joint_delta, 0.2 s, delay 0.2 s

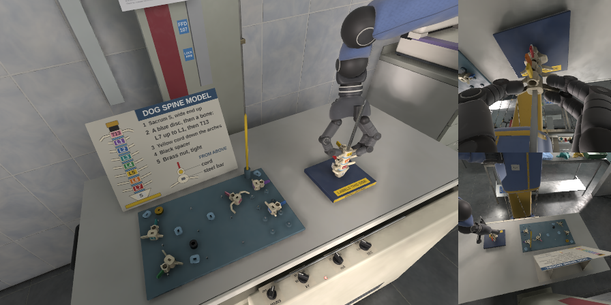R joints 124 50 -134 115 -71 36 -101, 582 -330 115, -38 15 -91, -37 -93 0, 36, tips 0 -30 158, 15 29 160, -15 28 160. Torso joints 654. Base. Camera 264 183 616, 69 -27 -67, -44 -89 -9

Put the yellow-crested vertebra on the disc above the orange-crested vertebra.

R534506511513486466511499t500500500i500500500m500500500 B500500500
